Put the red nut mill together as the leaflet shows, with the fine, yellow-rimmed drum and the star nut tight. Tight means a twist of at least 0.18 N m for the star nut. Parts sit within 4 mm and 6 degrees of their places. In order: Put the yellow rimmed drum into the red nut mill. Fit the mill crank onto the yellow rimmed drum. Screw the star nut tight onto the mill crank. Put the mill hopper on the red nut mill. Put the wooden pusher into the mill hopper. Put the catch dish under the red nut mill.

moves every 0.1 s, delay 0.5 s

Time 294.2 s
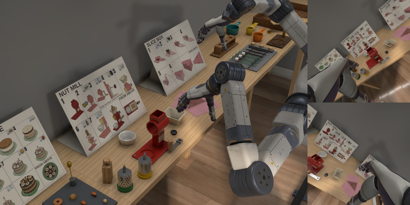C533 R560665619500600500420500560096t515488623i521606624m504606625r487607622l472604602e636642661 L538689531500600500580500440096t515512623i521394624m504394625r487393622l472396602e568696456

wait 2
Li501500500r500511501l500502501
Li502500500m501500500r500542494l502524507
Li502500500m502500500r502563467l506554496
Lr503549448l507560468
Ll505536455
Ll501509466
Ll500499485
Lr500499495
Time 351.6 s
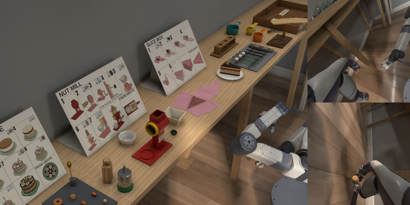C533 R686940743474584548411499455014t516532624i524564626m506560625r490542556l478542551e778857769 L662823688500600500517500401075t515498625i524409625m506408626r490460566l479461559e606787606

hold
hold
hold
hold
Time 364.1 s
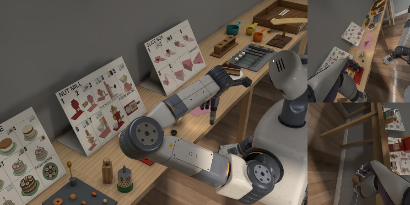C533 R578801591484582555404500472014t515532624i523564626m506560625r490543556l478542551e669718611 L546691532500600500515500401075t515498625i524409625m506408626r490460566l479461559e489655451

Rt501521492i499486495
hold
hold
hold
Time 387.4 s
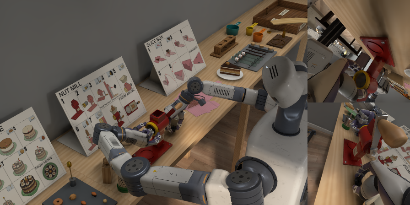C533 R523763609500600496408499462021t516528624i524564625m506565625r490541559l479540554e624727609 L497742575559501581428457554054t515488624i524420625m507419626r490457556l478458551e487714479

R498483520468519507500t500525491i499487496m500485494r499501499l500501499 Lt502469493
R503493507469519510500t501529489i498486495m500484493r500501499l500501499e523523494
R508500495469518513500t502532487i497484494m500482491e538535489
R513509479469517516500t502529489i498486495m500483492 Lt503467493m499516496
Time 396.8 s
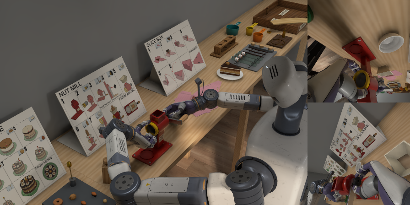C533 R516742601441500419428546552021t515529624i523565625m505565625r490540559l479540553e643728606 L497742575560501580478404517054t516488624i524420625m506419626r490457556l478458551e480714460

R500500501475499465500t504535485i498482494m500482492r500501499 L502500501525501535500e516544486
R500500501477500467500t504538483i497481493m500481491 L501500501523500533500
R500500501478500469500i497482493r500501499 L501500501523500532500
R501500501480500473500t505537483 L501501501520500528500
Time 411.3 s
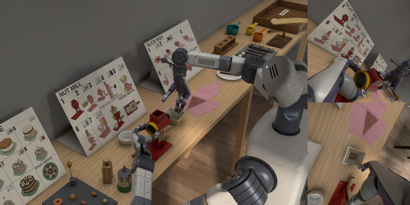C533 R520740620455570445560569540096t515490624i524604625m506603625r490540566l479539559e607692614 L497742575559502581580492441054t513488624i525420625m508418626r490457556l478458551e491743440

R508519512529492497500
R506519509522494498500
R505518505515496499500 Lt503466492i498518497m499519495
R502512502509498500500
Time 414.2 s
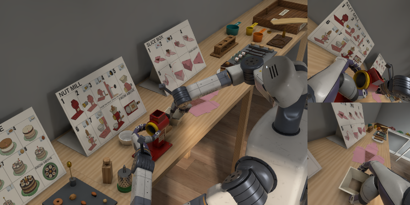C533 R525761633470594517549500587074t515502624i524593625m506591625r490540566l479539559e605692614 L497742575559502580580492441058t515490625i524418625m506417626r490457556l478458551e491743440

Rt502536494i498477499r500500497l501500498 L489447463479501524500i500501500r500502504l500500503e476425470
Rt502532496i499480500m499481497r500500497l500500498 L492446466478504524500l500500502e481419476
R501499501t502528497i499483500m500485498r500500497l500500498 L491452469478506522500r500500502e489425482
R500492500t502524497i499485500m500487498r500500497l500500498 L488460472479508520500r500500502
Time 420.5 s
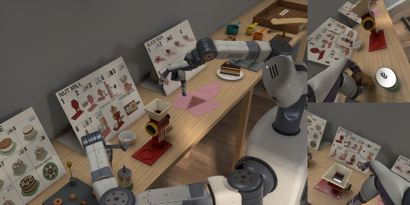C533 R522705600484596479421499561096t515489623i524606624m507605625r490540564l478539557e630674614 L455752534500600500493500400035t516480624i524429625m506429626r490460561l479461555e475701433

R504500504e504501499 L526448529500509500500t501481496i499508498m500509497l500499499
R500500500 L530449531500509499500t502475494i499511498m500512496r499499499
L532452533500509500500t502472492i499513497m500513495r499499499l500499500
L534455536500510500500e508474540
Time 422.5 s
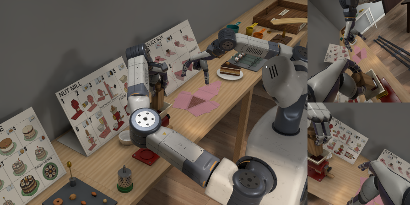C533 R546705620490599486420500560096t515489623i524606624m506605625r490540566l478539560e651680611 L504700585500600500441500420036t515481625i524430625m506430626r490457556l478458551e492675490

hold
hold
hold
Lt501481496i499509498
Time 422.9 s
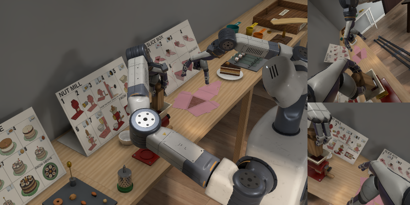C533 R546705620490599486420500560096t515489623i524606624m506605625r490540566l478539560e651680611 L504700585500600500441500419036t515480624i524430625m506430626r490457556l478458551e492675490

L501500499
hold
hold
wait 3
L500499500
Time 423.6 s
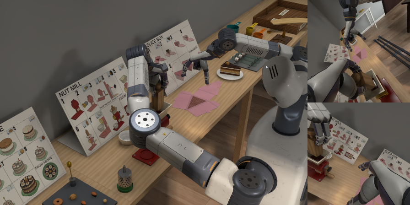C533 R546705620490599486420500560096t515489623i524606624m506605625r490540566l478539560e651680611 L504700585500600500441500419036t515480624i524430626m506429626r490457556l478458551e492675489

hold
hold
hold
hold
L500500500
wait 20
Lt502482496
hold
hold
hold
hold
hold
hold
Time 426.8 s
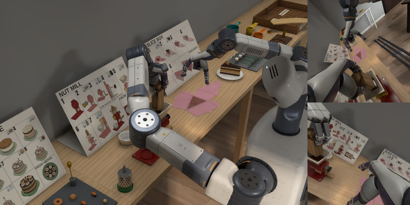C533 R546705620490599486420500560096t515489623i524606624m506605625r490540566l478539560e651680611 L504700585500600500441500419036t516480624i524430626m506430626r490457556l478458551e492675489

hold
hold
hold
hold
hold
hold
hold
hold
hold
hold
hold
hold
hold
hold
hold
hold
Lt500481496m499509497
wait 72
L500504500
L501508501501500501500
L501514501
L501517500
L501519500
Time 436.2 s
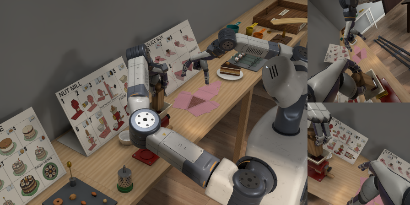C533 R546705620490599486420500560096t515489623i524606624m506605625r490540566l478539560e651680611 L504700585500600500441500419036t515480624i524430626m506430626r490457556l478458551e492675489

L500517500
L500516500
L500515500
L500514500
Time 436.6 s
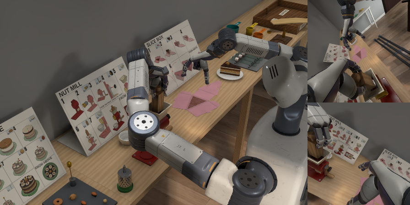C533 R546705620490599486420500560096t515489623i524606624m506605625r490540566l478539560e651680611 L505704585499600501441501419036t515480624i524430626m506430626r490457556l478458551e491677489

L500513500
L500510500
L500506500
L500503500
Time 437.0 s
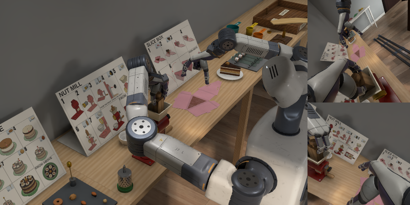C533 R546705620490599486420500560096t515489623i524606624m506605625r490540566l478539560e651680611 L505711585499600501441501419036t515480624i524430626m506430626r490457556l478458551e490682488

hold
L500502500500500500500
hold
Lt500482496i499510497
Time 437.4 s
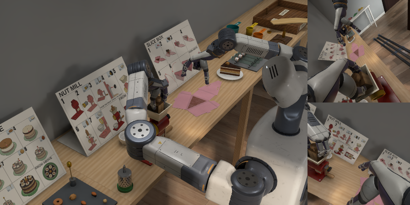C533 R546705620490599486420500560096t515489623i524606624m506605625r490540566l478539560e651680611 L505716585499600501441501419036t515480624i524430626m506430626r490457556l478458551e489685487

hold
hold
Lt501478495i499511497m500511496
Lt502476494
Lt501484497i499508498m500508497
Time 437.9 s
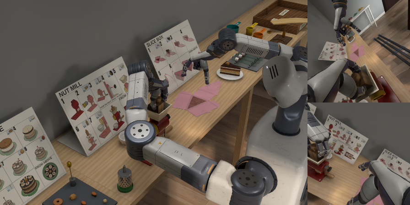C533 R546705620490599486420500560096t515489623i524606624m506605625r490540566l478539560e651680611 L505716585499600502441501419036t515480624i524430626m506429626r490457556l478458551e489685487

Lt500496500i500502500m500502500
Lt500502500i500498500m500498500
Lt500504500i500496500m500496500
L500500500t500506500i500493500m500492500r500500501l500500501
L500491500t501517499i500481500m500480499r500500503l501502503e501492500
L499479500500499500500t501522500i499476501m500473500r500501503l501502505e502486500
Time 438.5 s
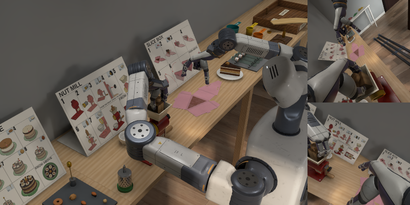C533 R546705620490599486420500560096t515489623i524606624m506605625r490540566l478539560e651680611 L505716585499600502441501419036t514481624i524430625m506429625r490457556l478458551e489685487

L497467500500497499500t501518500m500480500r500502506l500501503e504481502
L490468501500492495500i500490499l500500502e503484500
L473488502500483489500i500496499r500500503l500500502
L456514504500474485500r500500502
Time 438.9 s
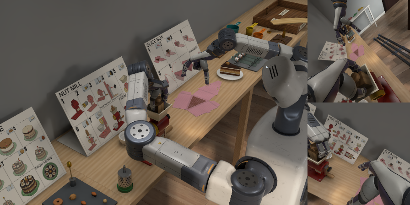C533 R546705620490599486420500560096t515489623i524606624m506605625r490540566l478539560e651680611 L505716585499600501441501419049t514487625i524423625m506422626r490458557l478459552e489685487

L449536505499470483500r500500502l501500502
L451547506498470482500r500500502
L457553508498472483500r500500502l501500502
L465555509498473485500e500530499
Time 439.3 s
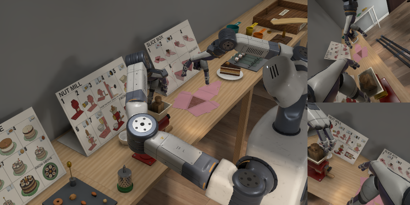C533 R546705620490599486420500560096t515489623i524606624m506605625r490540566l478539560e651680611 L503704585504600502447503415093t515508624i524400626m506399626r490460563l478460556e490679488

L471558509498473486500e501529499
L476560508498474486500e503529500
L483555507498478488500e505528502
L490545506498482491500e504520503
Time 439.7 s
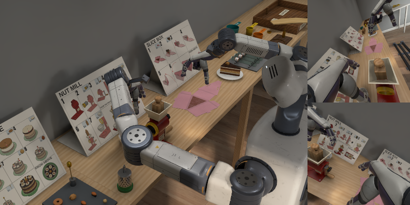C533 R545705619490599486420500560096t515489623i524606624m506605625r490540566l478539560e651680611 L484719588527596505487509401094t515508624i523399625m506398626r490459565l479460558e487687485

L496532504499488495500e503516499
L499518502500493498500e500508499
L500508500e499504499
hold
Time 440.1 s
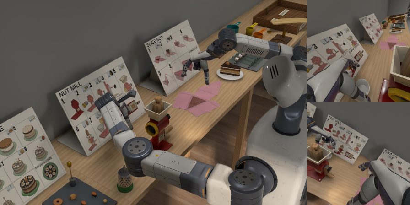C533 R546705620490599486420500560096t515489623i524606624m506605625r490540566l478539560e651680611 L473742592542589515525504403094t515508624i523399625m506398626r490459566l479460559e488700485

L500501500500500500500
hold
hold
hold
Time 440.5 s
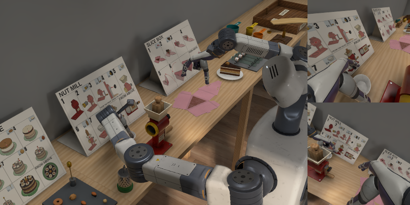C533 R546705620490599486420500560096t515489623i524606624m506605625r490540566l478539560e651680611 L471753594546587520539500408094t515508624i523399625m506398626r490459566l479460559e489706486

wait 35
L500506500
L500513500
L500520500
L500522500
L500518500
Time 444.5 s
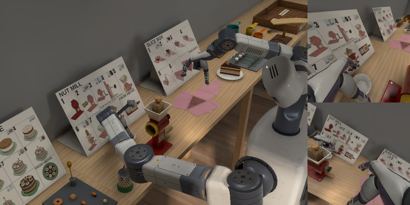C533 R546705620490599486420500560096t515489623i524606624m506605625r490540566l478539560e651680611 L471754594546587520540500408094t515508624i523399625m506398626r490459566l479460559e489707485

L500511500
L500505500
hold
hold
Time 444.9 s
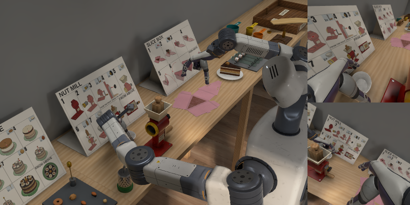C533 R546705620490599486420500560096t515489623i524606624m506605625r490540566l478539560e651680611 L471759593546587520540500408094t515508624i523399625m506398626r490459566l479460559e490709486

hold
hold
hold
hold
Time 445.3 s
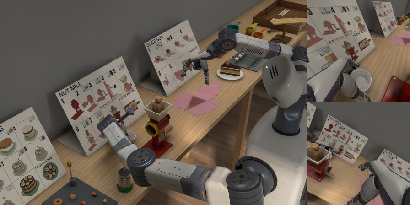C533 R546705620490599486420500560096t515489623i524606624m506605625r490540566l478539560e651680611 L471764593546587520540501408094t515508624i523399625m506398626r490459566l479460559e491712487

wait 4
Lt500496500i500505500m500504499
Lt500489500i500512500m500511499
Lt500489500i500512500m500512500
Lt500490500i500510500m500512501
Lt500496500i500505500m500505500
Lt500500499i500501500m500500499
Lt501486500i500506500m500505499r500500498l500500499
Lt502470498i499513500m500512499r500500497l500500497
L500499500t503459494i499520499m500519497r500500497
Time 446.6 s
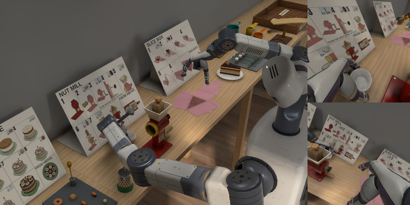C533 R546705620490599486420500560096t515489623i524606624m506605625r490540566l478539560e651680611 L471764593546587520540501408074t515498625i523410625m506408625r490459566l479460559e491712487

L500494500r500500497l501500498
L500487500t502460492i498522498m500520496r500500497l501499498
L501476496500501499500r500500497l501499498
L502467489500501498500t503461492r500500497l500500498
L507469474500502497500t503463493i498521498m500519496r500499497l500500498e477485463
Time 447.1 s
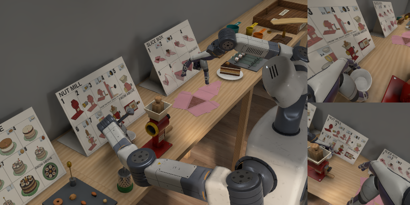C533 R546705620490599486420500560096t515489623i524606624m506605625r490540566l478539560e651680611 L471764593546587520540500408067t515495624i524412625m506412625r490459565l479460558e491712487

L513479457499502497500t503466494i499519498m500517497l500500498e472487446
L521492446t502470496i499517499m500515498r500499497l500499498e474492433
L529502443500500499500t502474497i499514499m500513498l500499498e480496431
L536511456500499501500t502478499i498512500m500511499r500499498e488497446
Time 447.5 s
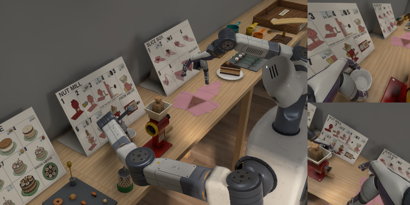C533 R546705620490599486420500560096t515489623i524606624m506605625r490540566l478539560e651680611 L471759593546586520539500408066t515493625i524413626m506413625r490460561l479460555e490710486

L538517475500498502500t502479499m500510499l500499499e494495471
L530517494500499502500t502477499r500498499
L518513504t502471497i499515499m500513498
L508507506500500500500t502463494i499519498m500517497
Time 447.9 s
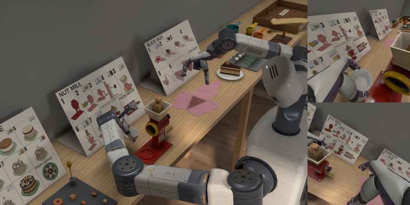C533 R546705620490598486420500560096t515489623i524606624m506605625r490540566l478539560e651680611 L476750578549585519538499407066t515494624i524413625m506413625r490459558l478459552e479705466

Lt503460493i499521498m500519497
L501500500t503460492m500518496
Lt503461493i498519498m500517497
Lt503463494
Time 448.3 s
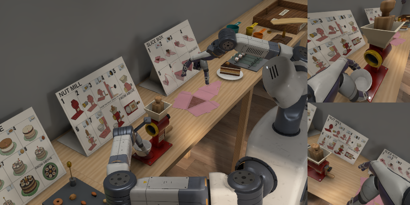C533 R546705619490599486420500560096t515489623i524606624m506605625r490540566l478539560e651681611 L489755566546586520540500408067t515495625i523413626m506413625r490457556l478458551e476703452

Lt502466495i498518499m500515498
Lt502468496i498517499
Lt502469496i498516499m500514498
Lt502470496
